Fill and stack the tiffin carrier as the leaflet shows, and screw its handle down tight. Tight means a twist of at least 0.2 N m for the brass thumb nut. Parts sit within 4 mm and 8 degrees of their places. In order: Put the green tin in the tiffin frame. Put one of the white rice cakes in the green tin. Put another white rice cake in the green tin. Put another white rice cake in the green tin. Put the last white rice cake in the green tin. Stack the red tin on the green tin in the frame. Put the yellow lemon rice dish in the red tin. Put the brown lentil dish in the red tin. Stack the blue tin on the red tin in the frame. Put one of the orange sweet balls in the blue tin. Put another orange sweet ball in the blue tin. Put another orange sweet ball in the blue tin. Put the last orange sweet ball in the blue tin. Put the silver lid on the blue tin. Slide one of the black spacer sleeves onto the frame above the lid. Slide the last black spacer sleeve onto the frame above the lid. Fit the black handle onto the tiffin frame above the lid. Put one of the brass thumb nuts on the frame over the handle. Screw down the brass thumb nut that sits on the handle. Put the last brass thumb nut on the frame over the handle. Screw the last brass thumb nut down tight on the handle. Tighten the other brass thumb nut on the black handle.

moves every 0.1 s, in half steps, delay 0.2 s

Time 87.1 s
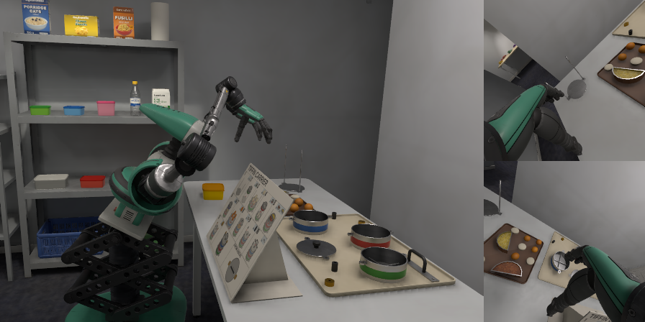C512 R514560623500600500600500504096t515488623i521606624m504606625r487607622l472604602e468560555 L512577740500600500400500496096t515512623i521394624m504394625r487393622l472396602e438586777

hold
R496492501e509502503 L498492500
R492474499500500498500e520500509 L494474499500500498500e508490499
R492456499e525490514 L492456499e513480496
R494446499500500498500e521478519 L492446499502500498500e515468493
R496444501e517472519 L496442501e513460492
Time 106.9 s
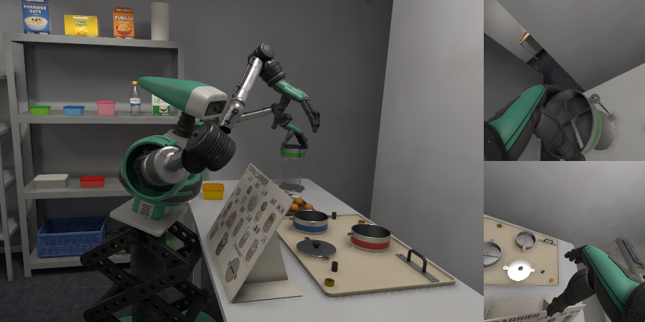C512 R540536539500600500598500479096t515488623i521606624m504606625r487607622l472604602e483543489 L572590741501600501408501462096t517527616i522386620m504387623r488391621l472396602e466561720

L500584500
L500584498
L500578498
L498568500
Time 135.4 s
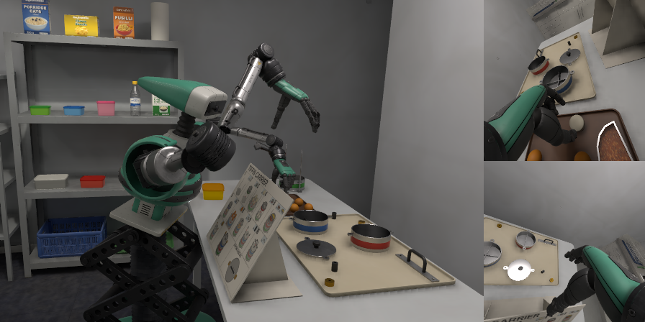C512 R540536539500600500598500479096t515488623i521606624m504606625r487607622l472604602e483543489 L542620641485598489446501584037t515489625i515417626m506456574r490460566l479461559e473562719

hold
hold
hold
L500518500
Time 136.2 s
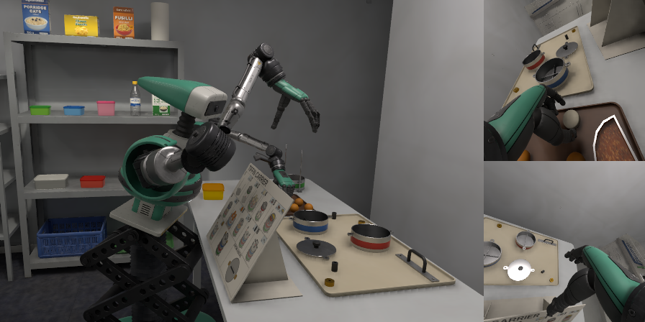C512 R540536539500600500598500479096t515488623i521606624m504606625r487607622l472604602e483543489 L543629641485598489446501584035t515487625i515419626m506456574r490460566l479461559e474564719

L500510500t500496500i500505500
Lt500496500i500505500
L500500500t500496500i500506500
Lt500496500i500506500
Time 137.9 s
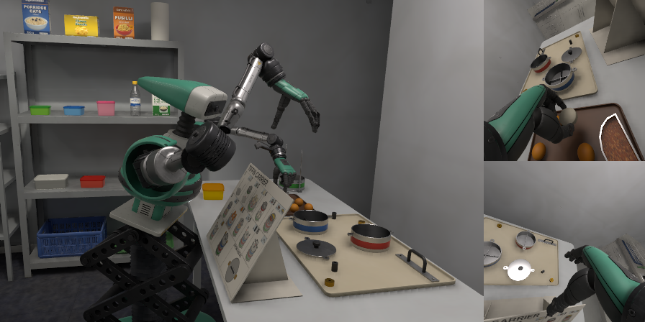C512 R540536539500600500598500479096t515488623i521606624m504606625r487607622l472604602e483543489 L544613647486598489446501584019t515477624i515430625m507456567r490459559l478459554e470562719

L525424599500472500500
L526432605500468500500
L526438609500470500500
L529442611500474500500
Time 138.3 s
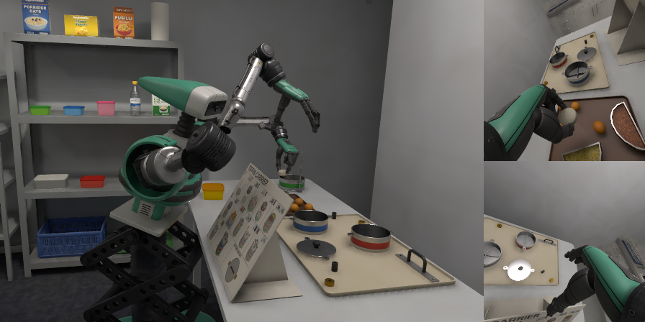C512 R540536539500600500598500479096t515488623i521606624m504606625r487607622l472604602e483543489 L550594669488598487432502574019t515477624i515430625m507456567r490459559l478459554e462557719

L529446613500478502500
L529452613500478502500
L529456615502476500500
L530466617502470500500
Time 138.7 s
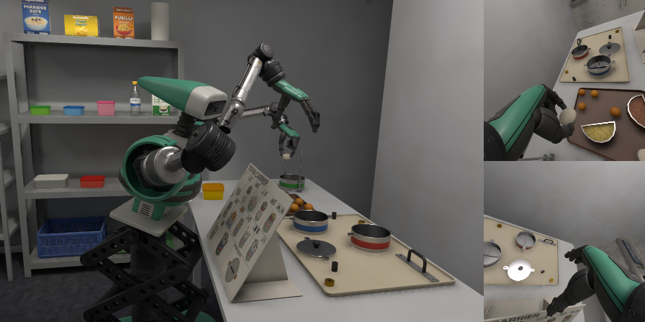C512 R540536539500600500598500479096t515488623i521606624m504606625r487607622l472604602e483543489 L556584690490598484421502562019t515477624i515430625m507456567r490459559l478459554e462557719

L528484619502468500500
L530514617502472500500
L528542609502480502500
L525576587502488502500
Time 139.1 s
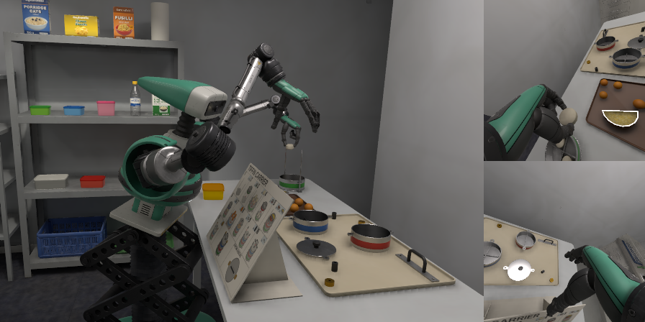C512 R540536539500600500598500479096t515488623i521606624m504606625r487607622l472604602e483543489 L562578716494598482410502544019t515477624i515430625m507456567r490459559l478459554e467558719

L518600562502496500500
L510604537
L505596517
L501582508
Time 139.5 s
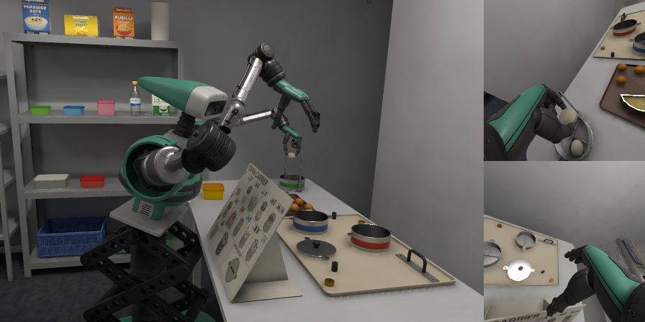C512 R540536539500600500598500479096t515488623i521606624m504606625r487607622l472604602e483543489 L567595732494598482407501537019t515477624i515430625m507456567r490459559l478459554e473562719

L500568502
L500550500
L500536500
L500518500
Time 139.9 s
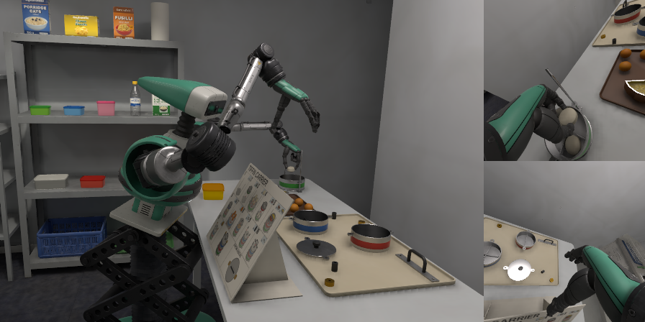C512 R540536539500600500598500479096t515488623i521606624m504606625r487607622l472604602e483543489 L568613734494598482407501537018t515477624i515430625m507456567r490459559l478459554e473564719

hold
hold
L498520500
L498542500
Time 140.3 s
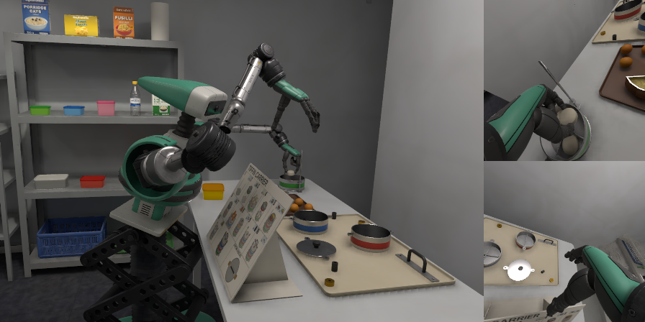C512 R540536539500600500598500479096t515488623i521606624m504606625r487607622l472604602e483543489 L568616734494598482407501537018t515477624i515430625m507456567r490459559l478459554e473564719

L500550498
L500546500
L500540500
L500532500
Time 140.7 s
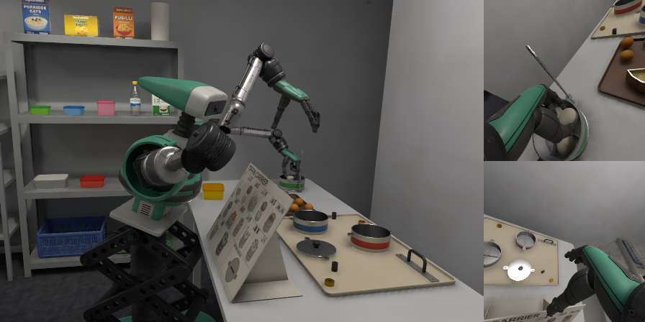C512 R540536539500600500598500479096t515488623i521606624m504606625r487607622l472604602e483543489 L568624734494598482407501537018t515477624i515430625m507456567r490459559l478459554e474565719

L498524500
L498516500t499496500i501504500r500499500
Lt500499500i501501500
L500498500t500501500i500499500r500501500
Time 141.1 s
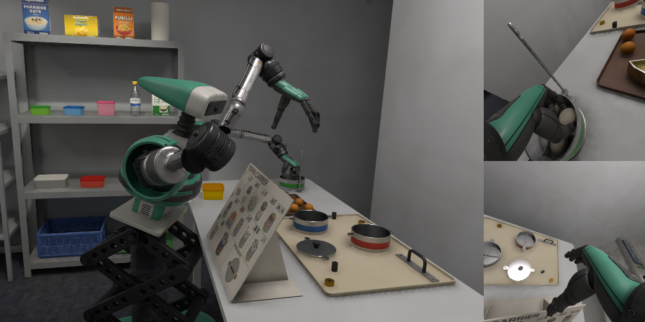C512 R540536539500600500598500479096t515488623i521606624m504606625r487607622l472604602e483543489 L567631734494598482407501537019t514477624i515430625m507456567r490459559l478459554e475566719

Lt501501500r500501500
Lt500502500i499498500
Lt500502500i499498500
Lt500504500i500496500
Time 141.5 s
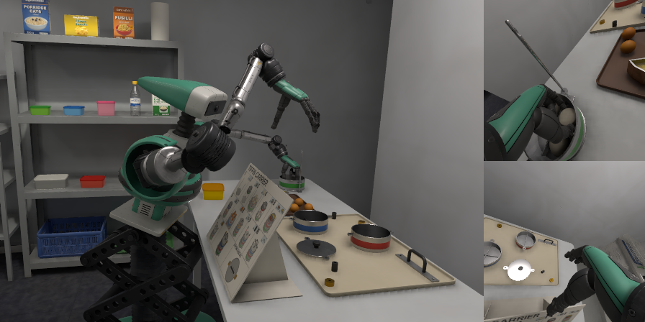C512 R540536539500600500598500479096t515488623i521606624m504606625r487607622l472604602e483543489 L567631734494598483407501537021t515478624i515429625m507456567r490460559l478459554e475566719

Li500496500m500500501r500500501l500500501
hold
L500496500t500503500
L500472500
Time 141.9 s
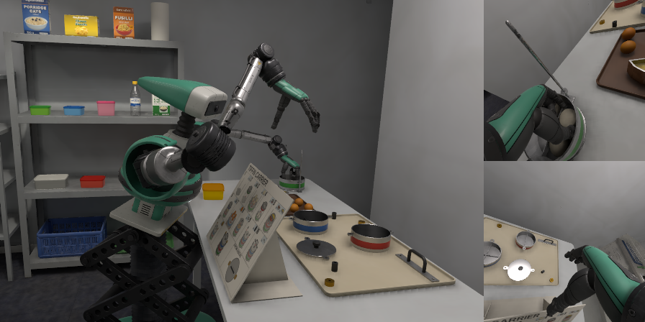C512 R540536539500600500598500479096t515488623i521606624m504606625r487607622l472604602e483543489 L567631734494598483407501537025t515481624i514425625m507456567r490460560l478459554e475566719

L500444500m500500501
L498414498m500500504r500500502l500500502
L495396497i501499500m500500505r500499503
L493384493r500499503
